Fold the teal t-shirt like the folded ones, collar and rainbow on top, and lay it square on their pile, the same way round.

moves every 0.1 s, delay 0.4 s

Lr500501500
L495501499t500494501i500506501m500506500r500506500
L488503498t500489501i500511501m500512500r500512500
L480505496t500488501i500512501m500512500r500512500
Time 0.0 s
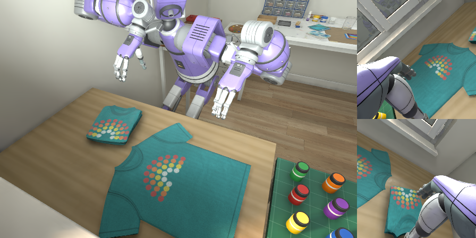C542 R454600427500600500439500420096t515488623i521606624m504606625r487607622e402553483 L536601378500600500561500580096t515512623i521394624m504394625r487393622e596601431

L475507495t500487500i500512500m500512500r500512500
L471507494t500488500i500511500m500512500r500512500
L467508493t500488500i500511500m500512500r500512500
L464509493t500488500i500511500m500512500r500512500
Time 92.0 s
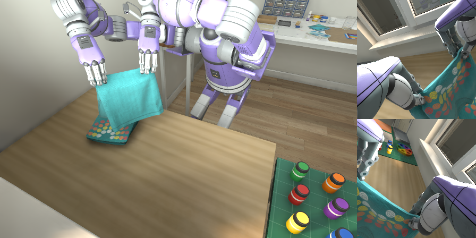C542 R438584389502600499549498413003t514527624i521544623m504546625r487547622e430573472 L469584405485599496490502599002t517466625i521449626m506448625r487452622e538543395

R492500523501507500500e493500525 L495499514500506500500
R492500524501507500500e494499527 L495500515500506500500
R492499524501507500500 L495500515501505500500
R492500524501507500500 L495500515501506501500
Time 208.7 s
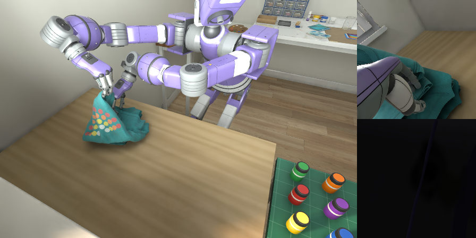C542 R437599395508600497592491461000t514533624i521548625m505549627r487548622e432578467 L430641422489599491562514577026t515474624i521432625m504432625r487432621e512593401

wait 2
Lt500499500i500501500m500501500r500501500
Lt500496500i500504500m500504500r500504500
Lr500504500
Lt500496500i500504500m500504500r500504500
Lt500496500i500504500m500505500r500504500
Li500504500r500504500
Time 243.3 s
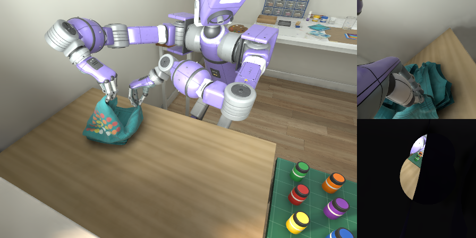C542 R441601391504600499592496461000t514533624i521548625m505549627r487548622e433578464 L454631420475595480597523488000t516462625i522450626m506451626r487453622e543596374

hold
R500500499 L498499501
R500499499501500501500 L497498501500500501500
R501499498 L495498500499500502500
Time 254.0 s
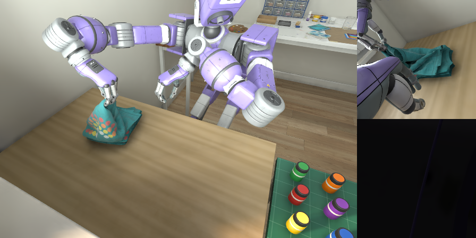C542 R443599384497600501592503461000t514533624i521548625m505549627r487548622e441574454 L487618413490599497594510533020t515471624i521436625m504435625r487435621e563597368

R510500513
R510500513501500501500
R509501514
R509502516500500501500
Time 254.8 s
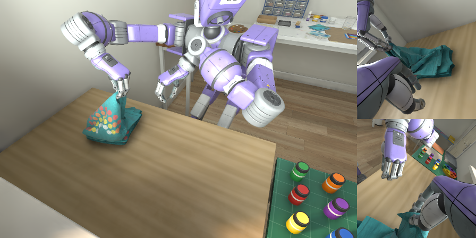C542 R450600394494600502592506461000t514533624i521548625m505549627r487548622e433575466 L487618413490599497594510533020t515471624i521436625m504435625r487435621e563597368

R502509519e493502518
R503511518501500501500
R503511516
R503512515501500501500
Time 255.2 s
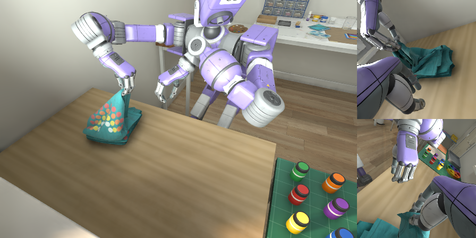C542 R452603402493600503592508461000t514533624i521548625m505549627r487548622e428578474 L487618413490599497594510533020t515471624i521436625m504435625r487435621e563597368

R503512514
R502513513501500501500 L500499500
R502513513
R502513512500500501500
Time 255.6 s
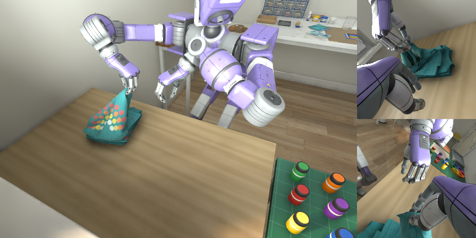C542 R453608411491599504591510461000t514533624i521548625m505549627r487548622e425580484 L487618413490599497594510533020t515471624i521436625m504435625r487435621e563597368

R501513510501500501500
R501513509501500501500
R501512508
R501511507500500501500
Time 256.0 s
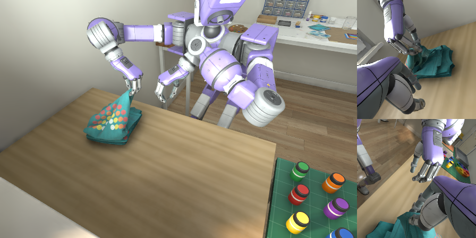C542 R454614416489599504591512461000t514533624i521548625m505549627r487548622e423583489 L487618413490599497594510533020t515471624i521436625m504435625r487435621e563597368

R501509506
R501508505
R500505503
hold
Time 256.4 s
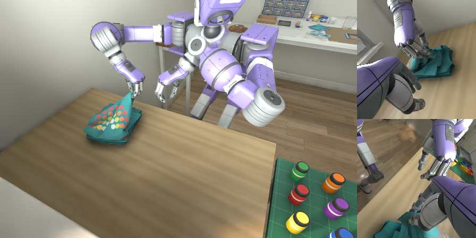C542 R455618420488599505591513461000t515533624i521548625m505549627r487548622e423585492 L487618413490599497594510533020t515471624i521436625m504435625r487435621e563597368

hold
hold
R500500500500500501500
R500501500
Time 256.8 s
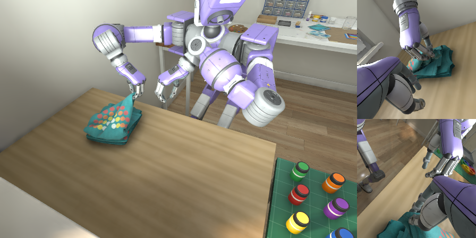C542 R455621421488599505591513461000t515533624i521548625m505549627r487548622e422587495 L487618413490599497594510533020t515471624i521436625m504435625r487435621e563597368

R500503502
R499505503501500501500e500497502
R499507504
R500508504
R500510504501500501500
R500510504
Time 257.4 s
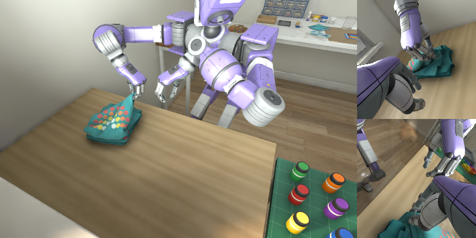C542 R455622422487599505591514461000t515533624i521548625m505549627r487548622e422587495 L487618413490599497594510533020t515471624i521436625m504435625r487435621e563597368

R499511505501500501500
R499511505501500502500
R499512504
R499511503500500501500
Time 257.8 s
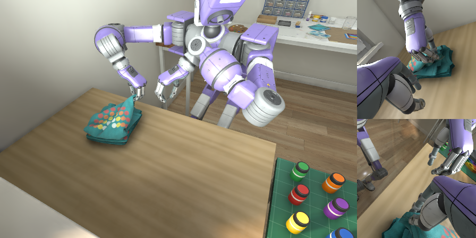C542 R455626424485599507591516461000t515533624i521548625m505549627r487548622e422587497 L487618413490599497594510533020t515471624i521436625m504435625r487435621e563597368

R499511502500500502500
R499510502
R499510502501500501500
R499509502501500501500
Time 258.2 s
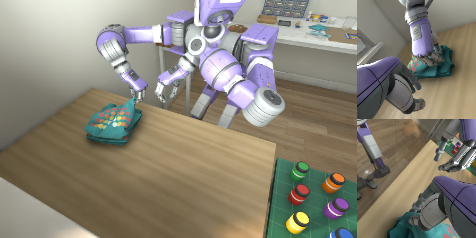C542 R454631426483598508590518462000t515533624i521548625m505549627r487548622e422589498 L487618413490599497594510533020t515471624i521436625m504435625r487435621e563597368

R500507501
R500504501500500501500
hold
hold
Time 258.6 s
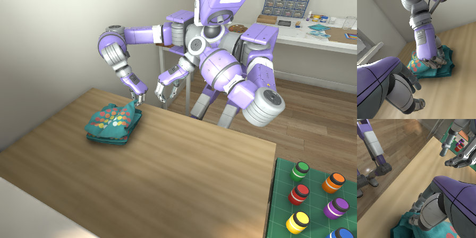C542 R453636427481598508590521462000t515533624i521548625m505549627r487548622e422591499 L487618413490599497594510533020t515471624i521436625m504435625r487435621e563597368

R500500500
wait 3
Rt504535485
R501500500t504529489i498488494m499492495r500503500
R502500500t502512496i499503499m499505498r500510500
R503500500t501496499i500515501m499513499r500514500
R504500500t500492500i499517500m501516499r500515500
R504500500t500488501i499516500m501515500r500511500
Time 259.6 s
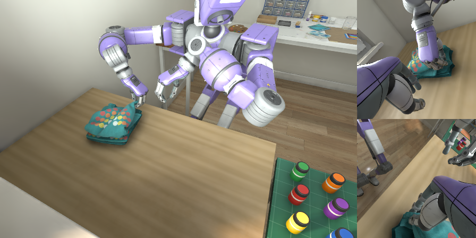C542 R453637427480598508590522462000t514533624i521548625m505549627r487548622e422591499 L487618413490599497594510533020t515471624i521436625m504435625r487435621e563597368

R503499500500500499500t500494501i500508500m500507500
R503499500i500502500m500501500
R503500500
R503500500t500501500
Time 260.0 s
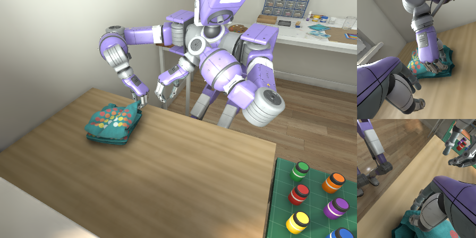C542 R455637427480598508590522462018t515530624i521563625m504564625r487563622e422591499 L487618413490599497594510533020t515471624i521436625m504435625r487435621e563597368

R502500500i500499500
R502500500
hold
hold
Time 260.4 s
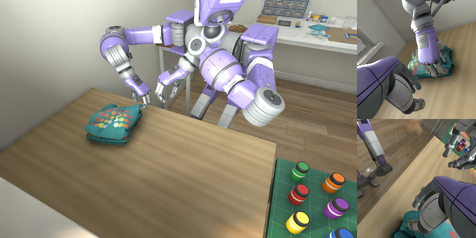C542 R456637427481598508590521462026t515526624i521568625m504567625r487567622e422591499 L487618413490599497594510533020t515471624i521436625m504435625r487435621e563597368

hold
hold
hold
R500496500
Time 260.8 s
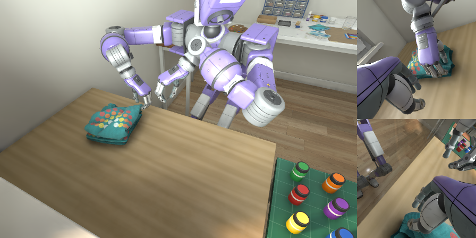C542 R457637427481598508590521462025t515527624i521567625m504567625r487567622e422592499 L487618413490599497594510533020t515471624i521436625m504435625r487435621e563597368

R501492501500500499500
R501490502499500499500
R500488502499500499500
R500487502499499498500e500491502
R500486502e500491502
R499486502500500499500
R497487501500501498500
